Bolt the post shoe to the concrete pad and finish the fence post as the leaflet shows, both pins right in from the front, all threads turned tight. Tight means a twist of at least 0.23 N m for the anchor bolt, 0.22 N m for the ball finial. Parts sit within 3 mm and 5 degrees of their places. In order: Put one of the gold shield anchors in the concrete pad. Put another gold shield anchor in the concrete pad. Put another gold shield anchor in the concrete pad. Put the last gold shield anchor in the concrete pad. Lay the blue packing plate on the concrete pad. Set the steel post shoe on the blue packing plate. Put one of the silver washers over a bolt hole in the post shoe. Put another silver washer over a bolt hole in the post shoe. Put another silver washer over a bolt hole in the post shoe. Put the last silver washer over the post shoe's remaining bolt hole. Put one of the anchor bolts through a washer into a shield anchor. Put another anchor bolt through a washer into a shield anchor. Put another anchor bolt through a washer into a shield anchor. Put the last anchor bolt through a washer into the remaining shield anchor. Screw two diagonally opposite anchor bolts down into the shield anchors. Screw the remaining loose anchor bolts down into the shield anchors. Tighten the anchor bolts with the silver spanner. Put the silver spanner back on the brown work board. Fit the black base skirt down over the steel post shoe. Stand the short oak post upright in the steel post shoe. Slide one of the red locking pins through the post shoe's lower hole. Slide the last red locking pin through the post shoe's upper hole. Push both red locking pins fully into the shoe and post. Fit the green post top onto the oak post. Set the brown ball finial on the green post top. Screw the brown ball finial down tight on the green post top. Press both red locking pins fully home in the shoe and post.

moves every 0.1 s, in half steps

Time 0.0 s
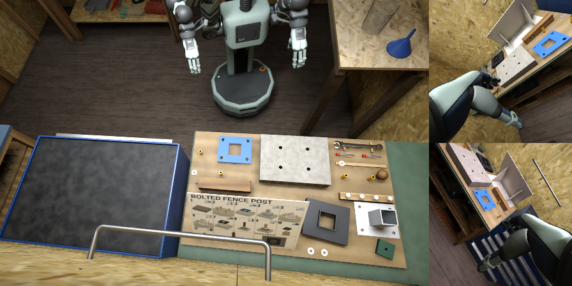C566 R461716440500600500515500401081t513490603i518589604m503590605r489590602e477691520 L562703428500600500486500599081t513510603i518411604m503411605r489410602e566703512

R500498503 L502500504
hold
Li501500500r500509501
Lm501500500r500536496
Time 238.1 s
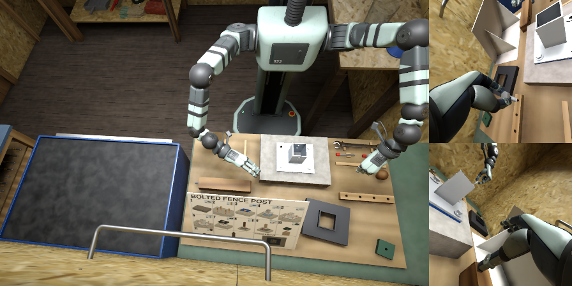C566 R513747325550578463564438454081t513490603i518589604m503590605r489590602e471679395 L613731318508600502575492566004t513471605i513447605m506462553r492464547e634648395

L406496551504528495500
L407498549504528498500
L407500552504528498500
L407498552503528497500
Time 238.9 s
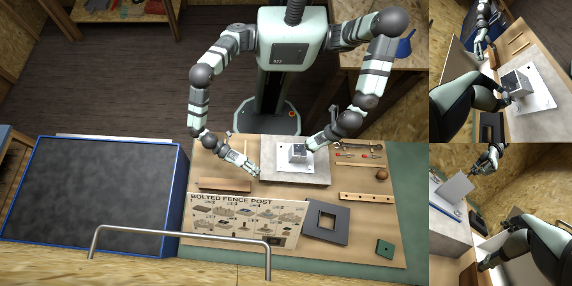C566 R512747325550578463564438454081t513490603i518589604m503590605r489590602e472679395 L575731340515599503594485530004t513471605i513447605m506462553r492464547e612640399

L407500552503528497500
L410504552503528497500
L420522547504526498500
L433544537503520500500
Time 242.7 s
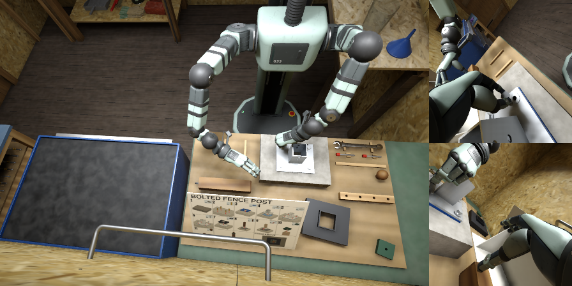C566 R513747325550578463564438454081t513490603i518589604m503590605r489590602e472679395 L551753354510600500599490502004t513471604i513447605m506462553r492464547e600652390

L503504503
hold
hold
L502500501499500502500
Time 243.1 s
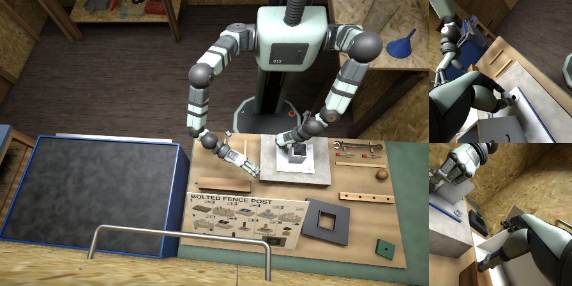C566 R512747325550578463564438454081t513490603i518589604m503590605r489590602e471679395 L551754354509600500600491502004t512471604i513447605m506462553r492464547e600652389

hold
hold
R487498518 L496480505503500500500
R474498536 L488464505507500501500
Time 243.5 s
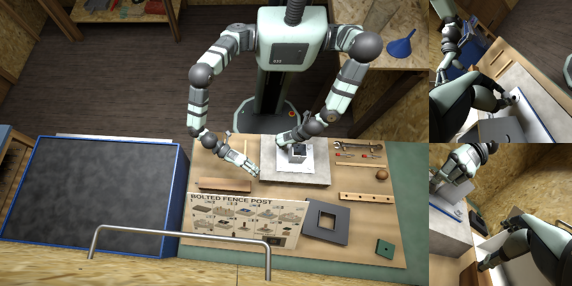C566 R512747325550578463564438455081t513490603i518589604m503590605r489590602e471679395 L551754354509600500600491502004t512471604i513447605m506462553r492464547e600651390

R459498554 L474472496517500504500
R449498565e452488538 L464490487528502508500
R448498566e446488544 L460500479533502510500
R452500562e452492543 L461502477535502509500
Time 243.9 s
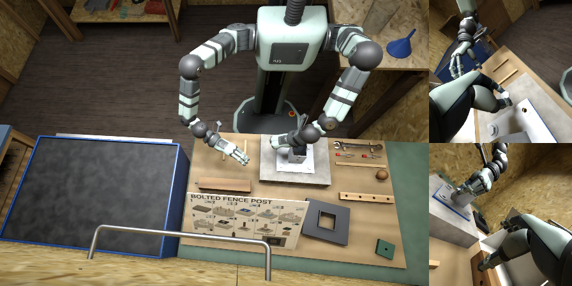C566 R502747337549578462564438454081t513490603i518589604m503590605r489590602e462675403 L545749352505599516600495499004t512471604i513447605m506462553r492464547e602659383

R462500550e459498538 L463504479535502509500
R476498534e472498529 L465506483529502509500
R489498519 L479516490519500506500
L493524496510500504500
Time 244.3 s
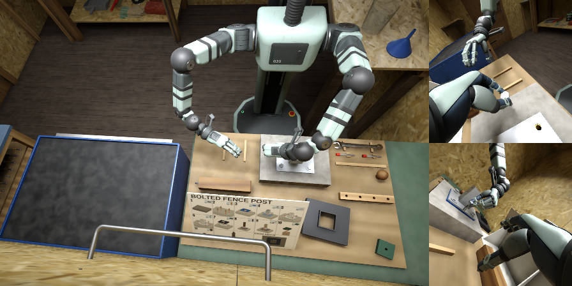C566 R494747347549578462564438454081t513490603i518589604m503590605r489590602e456674410 L536751348500592540600501498004t512471604i513447605m506462553r492464547e602677375

L500516500
hold
hold
hold
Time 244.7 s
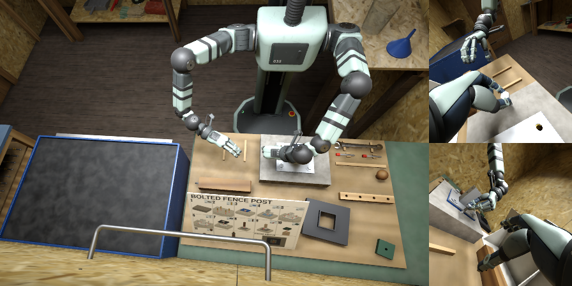C566 R495747347550578463564438454081t513490603i518589604m503590605r489590602e455674410 L536753348500591542600501497004t512471604i513447605m506462553r492464547e602680374

hold
Lt503485495
hold
hold
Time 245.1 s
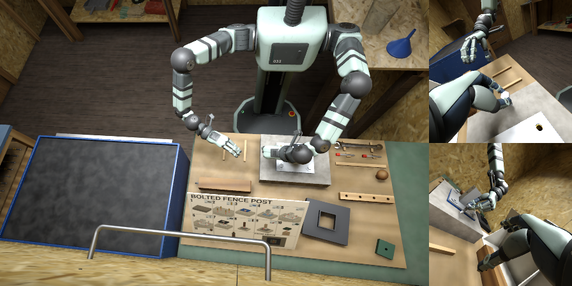C566 R494748347550578463564438454081t513490603i518589604m503590605r489590602e456674410 L536753348500591541600501497004t513471604i513447605m506462553r492464547e602679374

L503506503502500504500
L503514503505500507500
L503514503505500507500
L503510503
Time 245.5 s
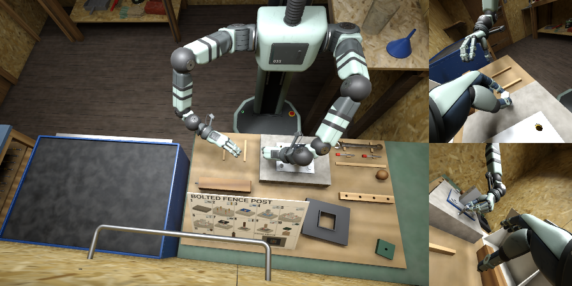C566 R494747347550578463564438454081t513490603i518589604m503590605r489590602e456674410 L536756348497590544600504497004t514471604i513447605m506462553r492464547e603683373

L503504503
hold
hold
hold
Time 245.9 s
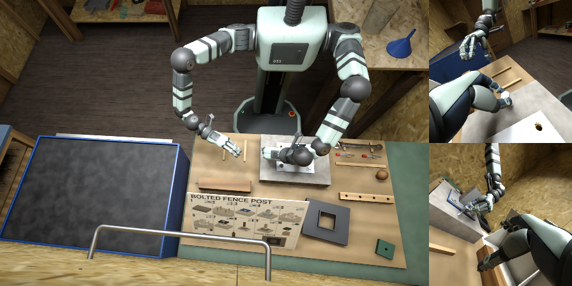C566 R494747347550578463564438454081t513490603i518589604m503590605r489590602e456674410 L536756348496590544600505498004t514471604i513447605m506462553r492464547e603684373

hold
Lt500492498i501507498
Lt499500500i500500501
Lt500501500i500499500
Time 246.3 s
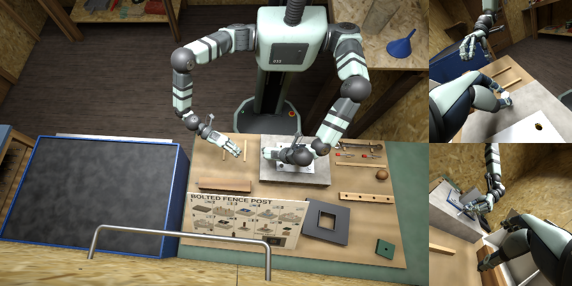C566 R495747347550578463564438454081t513490603i518589604m503590605r489590602e456674410 L536756348496590544600505498005t513472605i513446605m506462553r492464547e603684373

hold
Lt500501499i500500499
Lt500501500i500499500
Lt500505500i500495500
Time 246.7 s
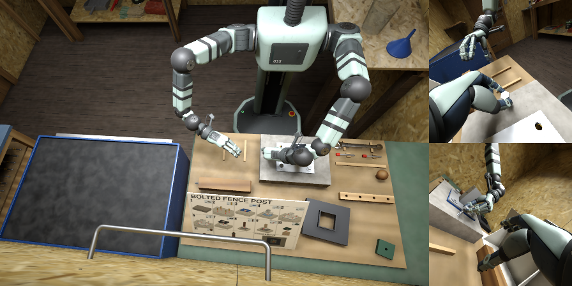C566 R494748347550578463564438454081t513490603i518589604m503590605r489590602e456674410 L536757348496590544600505498007t513474604i513445605m506462553r492464547e603684373

Lt500510500i500492500m500501504r500501504
Lm500500505
Lt499505500i500497500m500500505r500500505
Li500500501m500500505r500501505
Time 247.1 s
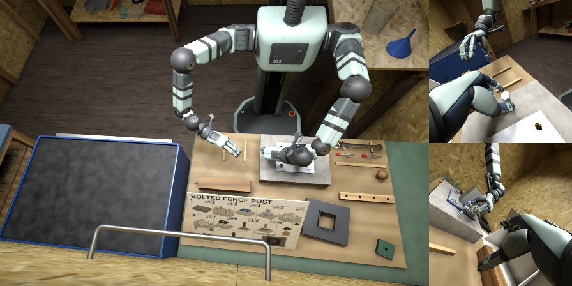C566 R494747347550578463564438454081t513490603i518589604m503590605r489590602e456674410 L536757348496590544600505498020t513483604i513437605m506463557r492465551e603684373

Li500501500m500500504
Li500501500m500500503r500501503
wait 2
Rm500499500
Ri498500500m500487500r500493501 Lm500500501
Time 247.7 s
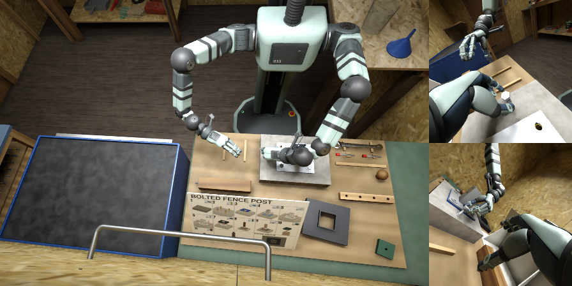C566 R494747347550578463564438454081t513490603i518589604m503589605r489590602e456674410 L536757348496590544600505498020t513483605i513438605m506463562r492466556e603684373

Ri497500500m500460488r500468497
Ri496500500m501454471r501447475
Ri497500500m502466461r502456458
Rm502486470r501479463
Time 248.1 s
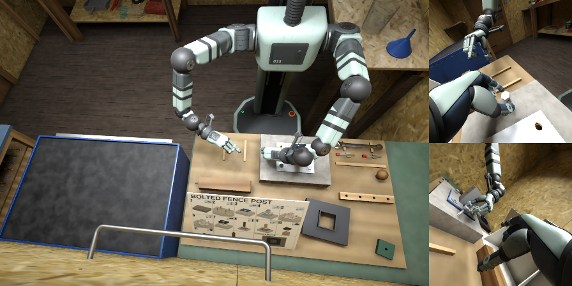C566 R494747347550578463564438454063t513490603i514589604m504541577r491537578e456674410 L536757348496590544600505498020t513483605i513438605m506463563r492466556e603684373

Rr501496480
hold
Rr500500495
R513496503503502503500t500503501i500497501 L503488500
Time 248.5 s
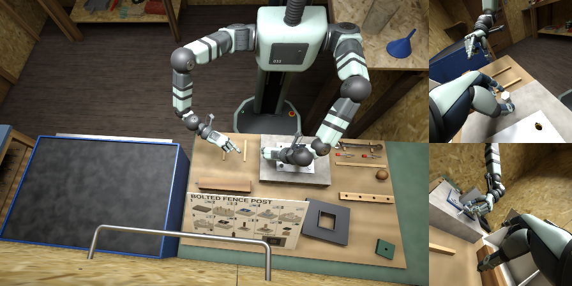C566 R494747347550578463564438454061t513489603i513589604m506537563r491533558e456674410 L536757348496590544600505498020t513483605i513438605m506463563r492466556e603684373

R529492504509508508500t500507501i500494501 L504470493
R546490505515514513500t500509501i500491501 L507458482499498502500
R559488506518516519500t500510500i500490500 L515456473498498506500
R567486505521518521500t500510500i500490500 L525462458494496510500
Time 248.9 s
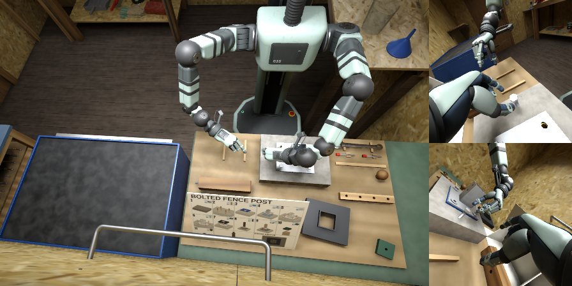C566 R503746347539586467564449443046t513499605i513579605m506537563r491534556e464663408 L537749344494590543600507498020t513483605i513438605m506463563r492466556e605682373

R567488505524520521500t500511500i500490500 L538474441488494514500
R567488505523520522500t500511500i500490500 L550480430484494518500
R567488505521518521500t500511500 L560484430483492522500
R567486505521518521500i500495500 L571488440482490524500
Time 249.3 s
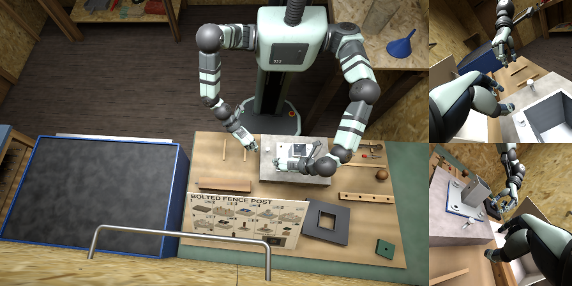C566 R518744348522595479561470426027t513512605i513567605m506537563r491534556e486648408 L546744328480592533598521502020t513483605i513438605m506463563r492466556e613688372

R567486502521520521500t500502500i500495500 L580492456479488524500
R565488504523520520500t500502500 L586494474478488526500
R563488504521520518500t500508499i500491499m500500499r500500499 L591496489479490527500
R550496503515516516500t499500500i499500500r501500500 L593500506479490527500
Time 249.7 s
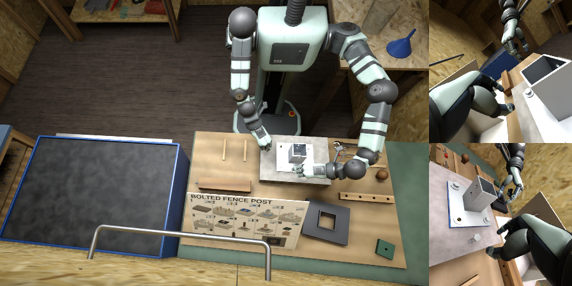C566 R530742348507599493553490416021t513516605i513562605m506537563r491534556e512640412 L562743320462591518592538505020t513483605i513438605m506463563r492466556e629690373

R530512502511508509500t500505499i500495499e539508497 L594500523481490526500
R511516502505504504500t500498500i500503500e506510487 L588498536483490522500
R499508502502502501500t500498500m500500501e498506490 L577500545486492519500
Ri500503501r499500500e500504494 L561500542487494515500
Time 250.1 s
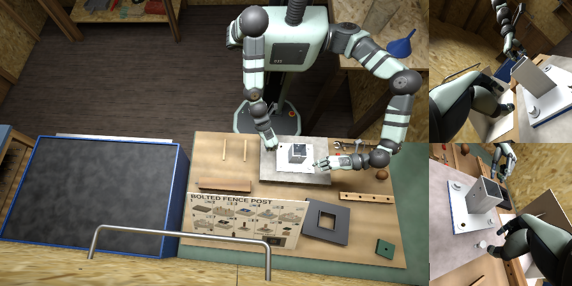C566 R536744348500600499548499412017t513519604i513560605m506537562r492534556e517640412 L584743326443582501582557506020t513483605i513438605m506463563r492466556e648687381

L543500532491496511500
L524498521495498506500
L509500511
hold
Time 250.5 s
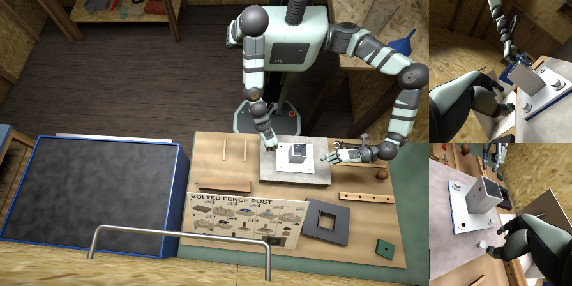C566 R536744348500600499548499412019t512517604i513561605m506537563r491533556e517640412 L591743330438579495579562505020t513483605i513438605m506463563r492466556e654686384

hold
hold
hold
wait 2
L496498502
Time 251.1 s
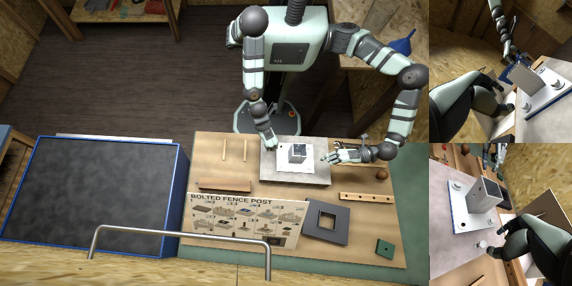C566 R536744348500600499548499412019t512517604i513561605m506537563r491533556e517640412 L591743330439579495579562505020t513483605i513438605m506463563r492466556e654687384

R496500502 L495498503
hold
R496498502
hold
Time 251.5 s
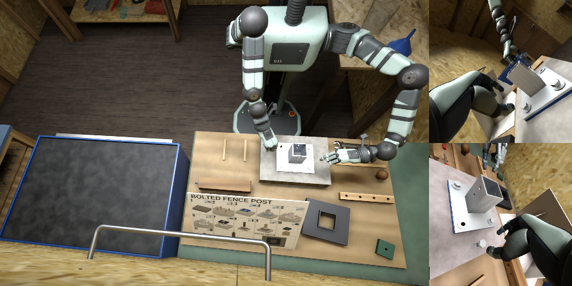C566 R536744348500600499548499412019t512517604i513561605m506537563r491533556e517641412 L590743330439579496579561505020t513483605i513438605m506463563r492466556e654686384

hold
R497516503500502500500
R498534506501504498500
R498540506501504498500
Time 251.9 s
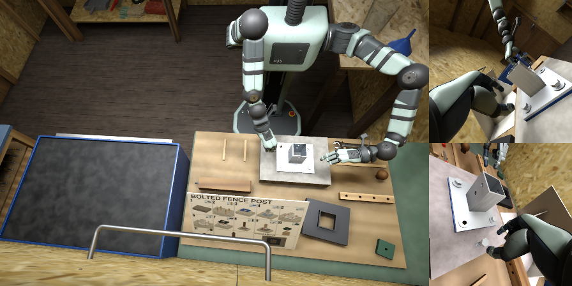C566 R536748348501600500547500412019t512517604i513561605m506537563r491533556e517642409 L590743330439579495579562505020t513483605i513438605m506463563r492466556e654686384

R497536503e491522474
R499530504e483522474 L497498503
R499524504e483518477
R497514503e491512487
